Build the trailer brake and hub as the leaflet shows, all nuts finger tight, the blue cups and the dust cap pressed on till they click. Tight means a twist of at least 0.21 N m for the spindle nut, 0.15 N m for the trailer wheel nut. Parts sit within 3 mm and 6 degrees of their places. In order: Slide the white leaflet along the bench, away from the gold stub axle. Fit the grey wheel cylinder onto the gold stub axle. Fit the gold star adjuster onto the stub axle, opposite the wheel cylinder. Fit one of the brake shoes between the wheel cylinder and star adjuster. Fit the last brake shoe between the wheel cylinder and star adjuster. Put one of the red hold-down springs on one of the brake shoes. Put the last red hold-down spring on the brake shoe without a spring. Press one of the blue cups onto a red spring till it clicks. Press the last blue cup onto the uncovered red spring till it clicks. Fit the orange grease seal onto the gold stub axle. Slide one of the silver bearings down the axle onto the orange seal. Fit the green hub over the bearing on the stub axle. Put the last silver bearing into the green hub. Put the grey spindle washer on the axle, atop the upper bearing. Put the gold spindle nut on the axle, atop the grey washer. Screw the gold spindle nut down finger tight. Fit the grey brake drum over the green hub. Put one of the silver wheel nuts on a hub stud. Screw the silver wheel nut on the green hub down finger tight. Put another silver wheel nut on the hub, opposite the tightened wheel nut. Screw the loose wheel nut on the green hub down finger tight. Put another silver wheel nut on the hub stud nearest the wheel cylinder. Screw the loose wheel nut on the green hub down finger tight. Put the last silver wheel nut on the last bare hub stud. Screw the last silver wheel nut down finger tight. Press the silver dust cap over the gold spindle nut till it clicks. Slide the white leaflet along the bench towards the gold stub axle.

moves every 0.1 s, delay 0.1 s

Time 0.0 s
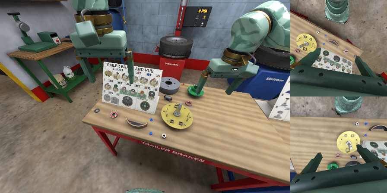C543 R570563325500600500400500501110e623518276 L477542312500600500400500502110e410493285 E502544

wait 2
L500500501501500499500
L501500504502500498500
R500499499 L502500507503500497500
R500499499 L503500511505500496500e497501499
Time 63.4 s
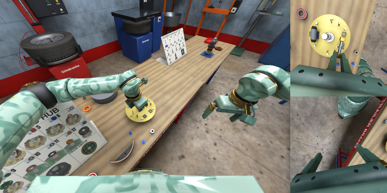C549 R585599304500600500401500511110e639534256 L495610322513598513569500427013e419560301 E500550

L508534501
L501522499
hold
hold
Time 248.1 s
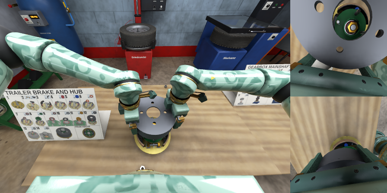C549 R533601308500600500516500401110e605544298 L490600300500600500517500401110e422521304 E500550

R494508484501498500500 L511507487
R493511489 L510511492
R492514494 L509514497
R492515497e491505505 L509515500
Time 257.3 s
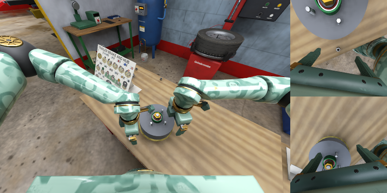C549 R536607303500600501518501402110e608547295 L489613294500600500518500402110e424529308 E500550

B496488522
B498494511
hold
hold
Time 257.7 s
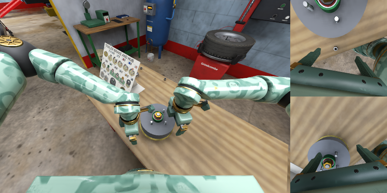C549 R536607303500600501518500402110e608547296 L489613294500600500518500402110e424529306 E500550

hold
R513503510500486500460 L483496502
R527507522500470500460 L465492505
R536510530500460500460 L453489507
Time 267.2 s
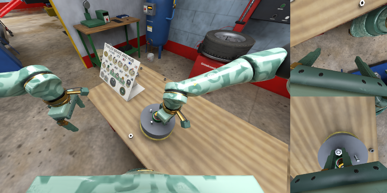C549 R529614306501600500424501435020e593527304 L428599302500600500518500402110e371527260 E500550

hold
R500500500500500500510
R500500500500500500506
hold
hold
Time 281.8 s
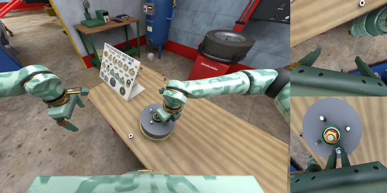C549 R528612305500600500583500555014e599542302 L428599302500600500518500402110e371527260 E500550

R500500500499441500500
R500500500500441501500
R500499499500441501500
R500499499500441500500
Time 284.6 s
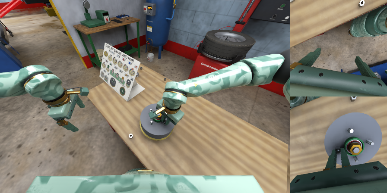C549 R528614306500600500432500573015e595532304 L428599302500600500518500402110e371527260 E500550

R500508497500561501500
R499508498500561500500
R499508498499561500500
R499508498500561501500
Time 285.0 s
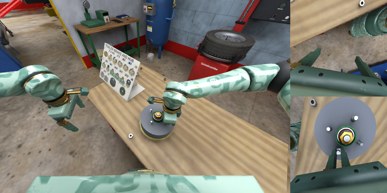C549 R528614306500600501512499599014e598539303 L428599302500600500518500402110e371527260 E500550

R499508498500561501500
R499508498500561500500
R499508498499561500500
R499508499499560500500
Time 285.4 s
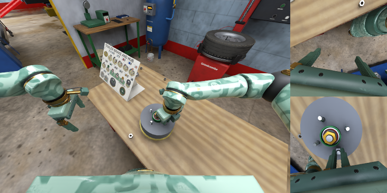C549 R528614306500600501589500545013e600547301 L428599302500600500518500402110e371527260 E500550

R499508499500560500500
R499508499500561500500
R499508499499561500500
R499508499499561500500
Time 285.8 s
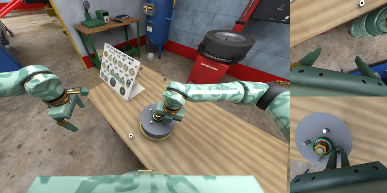C549 R528614306500600501592500461013e601555299 L428599302500600500518500402110e371527260 E500550

R499508499500561500500
R499508499500561500500e499516494
R499508499499561500500e499515494
R499508499499561500500
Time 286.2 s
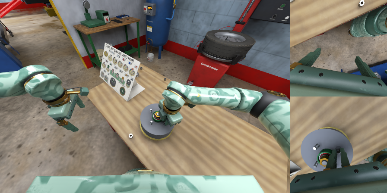C549 R528614305500600501529501404014e600562297 L428599302500600500518500402110e371527260 E500550

R499508499500561500500
R499508499500556500500
R500508499499536501500
R500508499499515501500
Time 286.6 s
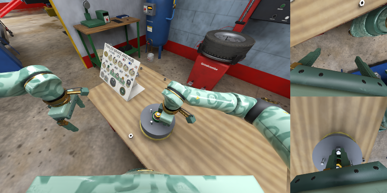C549 R528614305501600500447501415014e599569294 L428599302500600500518500402110e371527260 E500550

R500508499500504500500
hold
hold
R500500499
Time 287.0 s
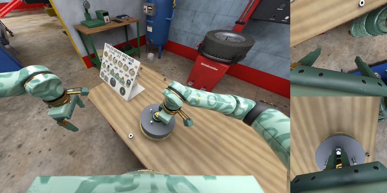C549 R528614306500600501437501423014e599571294 L428599302500600500518500402110e371527260 E500550

R500494499499497500500
R500493499499477500500
R500495499500455500500
R500498500500445501500
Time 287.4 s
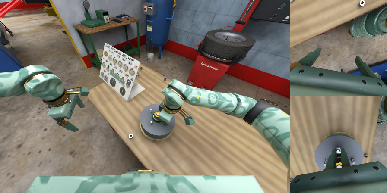C549 R528612305500600500448500415014e599568294 L428599302500600500518500402110e371527260 E500550

R500499500500443501500
R501500500500443500500
R501500500500443500500
R500499500500442500500
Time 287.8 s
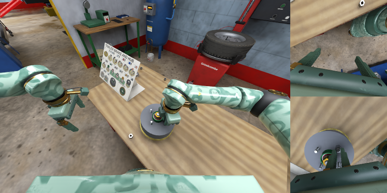C549 R528612305500600500527500404014e600560297 L428599302500600500518500402110e371527260 E500550

R500499500500442500500
R500500500500443500500
R500500500499443500500
R500499500499442501500
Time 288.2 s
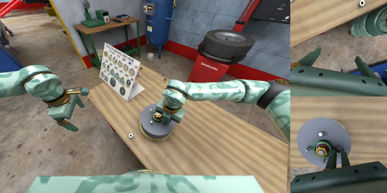C549 R528612305500600500585500448014e600552300 L428599302500600500518500402110e371527260 E500550

R500499500500442501500
R500500499500443501500
R499500499500443500500
R500499500500443500500
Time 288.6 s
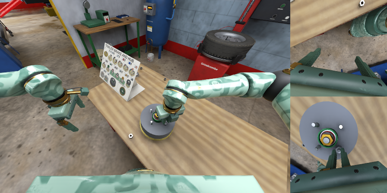C549 R528612305500600500592500539014e600545302 L428599302500600500518500402110e371527260 E500550

R500499500500442501500
R500500500500442501500
R500500499500443500500
R500499499500443500500
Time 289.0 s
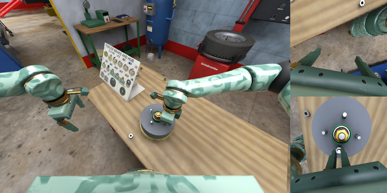C549 R528612305500600500531500595014e598538303 L428599302500600500518500402110e371527260 E500550

R500499500500442500500
R500499500500442500500
R500500499500443500500
R500500499499443500500
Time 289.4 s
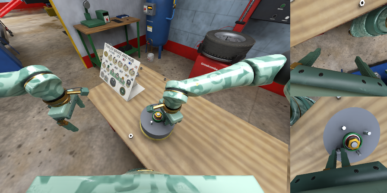C549 R528612305500600500459500591014e596531304 L428599302500600500518500402110e372527260 E500550

R500500499499442500500
R500499500500442501500
R500499500500443501500
R501499499500443500500
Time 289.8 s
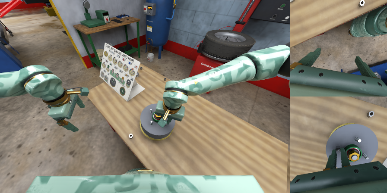C549 R528612305500600500402500519014e593525304 L428599302500600500518500402110e372527260 E500550

R501501499500446500500
R500507500500466500500
R500513500500491500500
R500511500500521500500
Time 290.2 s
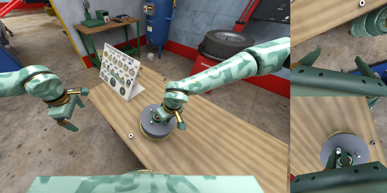C549 R528613305500600500412500453014e591521304 L428599302500600500518500402110e372527260 E500550

R500508499500545500500
R500508499499556500500
R500508499499559500500
R500508498499559500500
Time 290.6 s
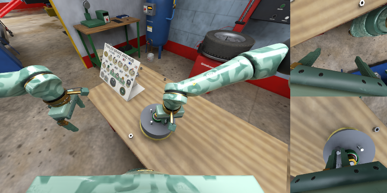C549 R528614306500600501401500489015e592525305 L428599302500600500518500402110e372527260 E500550

R500508498500559501500
R500508498500559501500
R500508498499558501500
R500508498499558501500
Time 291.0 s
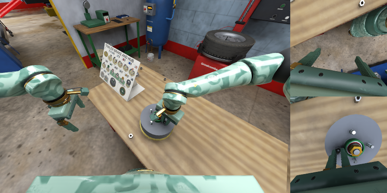C549 R528614306500600501426500567015e595531304 L428599302500600500518500402110e371527260 E500550

R499508498499559500500
R499508498500559500500
R499508498500558500500
R499508498500558501500
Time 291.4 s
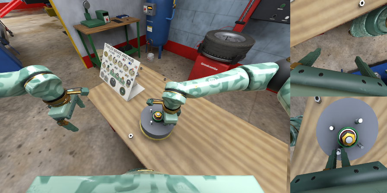C549 R528614306501600500501500600014e597538303 L428599302500600500518500402110e371527260 E500550

R499508498500559501500
R499508498500559500500
R499508498499559500500
R499508498500559500500
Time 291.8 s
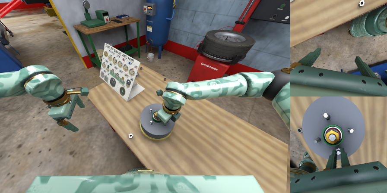C549 R528614306500600500581499558013e599546302 L428599302500600500518500402110e371527260 E500550

R499508499500558500500
R499508499500558500500
R499508499500559500500
R499508499499559500500
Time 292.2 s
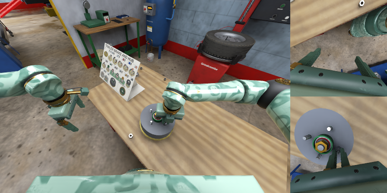C549 R528614306500600501598500478013e600554300 L428599302500600500518500402110e371527260 E500550

R499508499499558500500
R499508499500558500500
R499508499500559500500e498515495
R499508499499559500500e498514495
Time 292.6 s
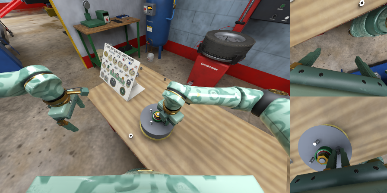C549 R528614306500600501549501413013e600562297 L428599302500600500518500402110e371527260 E500550

R499508499499559500500
R499508499499559500500
R499508499500555501500
R499508499500535501500
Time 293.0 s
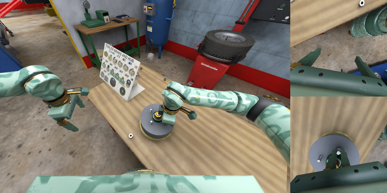C549 R528614305501600500467500406014e599567295 L428599302500600500518500402110e371527260 E500550

R499508499499514500500
hold
hold
R499500499
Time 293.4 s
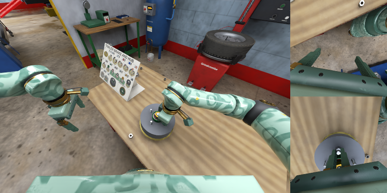C549 R528614305500600500440500420014e599570294 L428599302500600500518500402110e371527260 E500550

R499493499500497501514
R499491499500478501500
R500494499500457500500
R501498500500447500500
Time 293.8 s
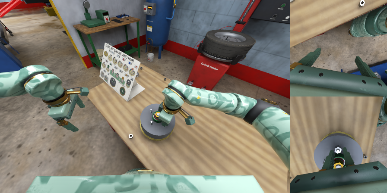C549 R528612305500600500451500413028e599568294 L428599302500600500518500402110e372527260 E500550

R501500501500445500500
R500500500500445500500
R500499499499445500500
R500499500499445501500
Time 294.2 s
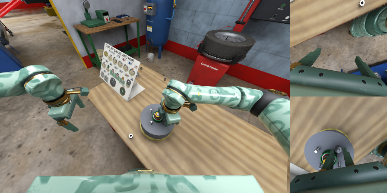C549 R528612305500600500528500404028e600560297 L428599302500600500518500402110e371527260 E500550

R501500501500445501500
R501500500500445500500
R500499499500444500500
R499499499500444500500
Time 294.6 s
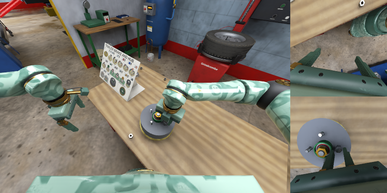C549 R528612305500600500589500454028e600552300 L428599302500600500518500402110e371527260 E500550

R500500500500445501500
R500500500500445501500
R500501500500448500500
R500508499500467500500
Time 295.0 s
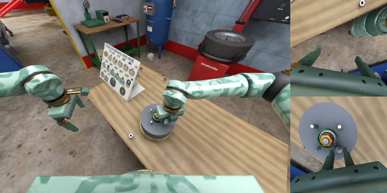C549 R528612305500600500594500533028e600545301 L428599302500600500518500402110e371527260 E500550

R500516499
R500513499
R500504500500500500472
hold
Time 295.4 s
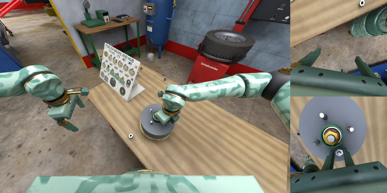C549 R528617305500600500581500559028e599546302 L428599302500600500518500402110e371527260 E500550

hold
hold
R499500499500502500500
R499500499500514500500
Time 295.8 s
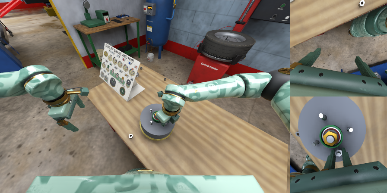C549 R528617305500600500581500559020e599545302 L428599302500600500518500402110e371527260 E500550

R499500499500525500500
R499500499500520500500
hold
hold
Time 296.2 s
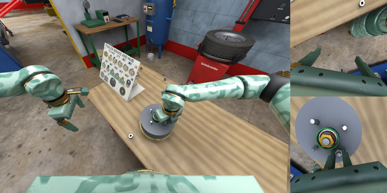C549 R528617305501600500592500539020e599547301 L428599302500600500518500402110e371527260 E500550

R499500499500502501510
R499500499500502501507
hold
hold
hold
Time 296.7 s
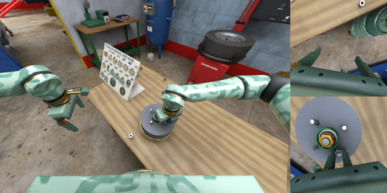C549 R528617305500600500592500539020e599548301 L428599302500600500518500402110e371527260 E500550

hold
R500497499
R500488499
R500478500
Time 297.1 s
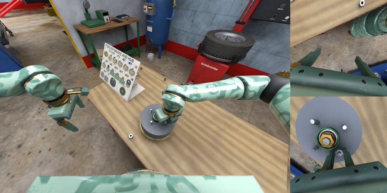C549 R528617305500600500593500538027e599548301 L428599302500600500518500402110e372527260 E500550

R500475500
R500478500
R500486499
hold
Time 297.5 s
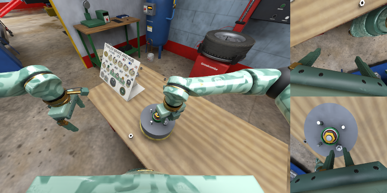C549 R528607305500600500593500538027e600542302 L428599302500600500518500402110e372527260 E500550

R500499500
hold
R503500500 L503501499500499500460
R517498499 L516508497500493500460
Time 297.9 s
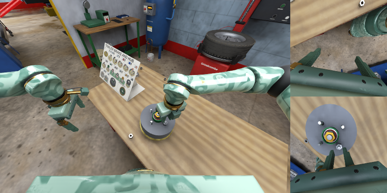C549 R528606305500600500593500538027e600542302 L428599302500600500518500402110e372527260 E500550

R533496499 L531515495500487500460
R546495499 L543520494500483500461
R552495499 L548523494501481500500
R553494499 L549525493501480500500
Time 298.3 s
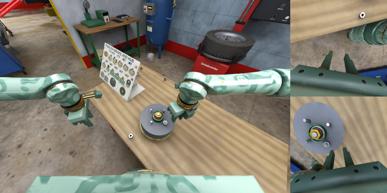C549 R540605305499600500593501538027e612540295 L439605301500600499533499406037e377528271 E500550

R553494499 L549525493501479499500
R553494499 L550525493501479499500
R553494499 L550525493500479499500
R553494499 L550525493500479499500
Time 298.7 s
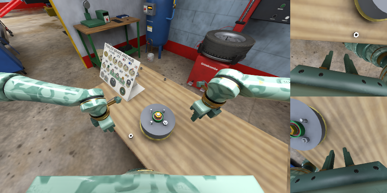C549 R565602305499600500593501538027e629537276 L462617298499600500563500422035e392536290 E500550

R552494499 L547525493501480499500
R545495499 L538525494501484499500
R535496499 L527523496501489500500
R520497500 L513514499500494500500
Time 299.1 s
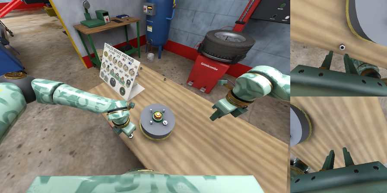C549 R583600305499600500593501538027e638536258 L478627296500600499579500439035e410549300 E500550

L504505500
hold
R499500499500500499500
R500500499
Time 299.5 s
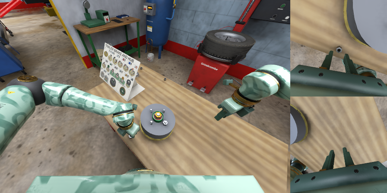C549 R589599306500600500593500538027e640536254 L482630296500600499583500444035e414553301 E500550

L500502500501499500500
L500512500501495500500
L501521500501491499500e502515497
L501523500500492499500e503515497
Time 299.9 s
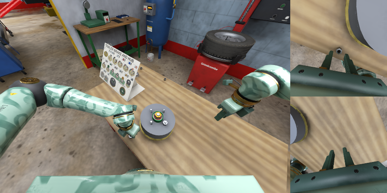C549 R589600305500600500593500538027e639536254 L482634296500600500585500448035e414555300 E500550

L500519500
L500511500
hold
hold
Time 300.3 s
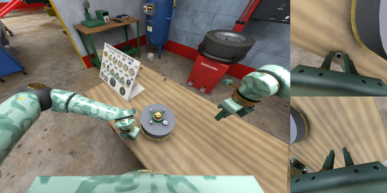C549 R589599305500600500593500538027e639536254 L482640296500600500588500452035e415559299 E500550

L500499499501500500465
hold
hold
hold
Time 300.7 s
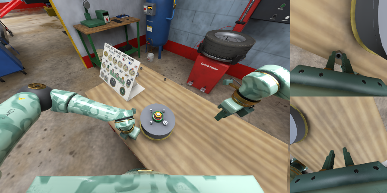C549 R589599305500600500593500538027e639536254 L482640296500600501588500452020e415559299 E500550

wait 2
L502483502500498500500
L504466505500495500500
L509456509500489500500
L514454512499484500500
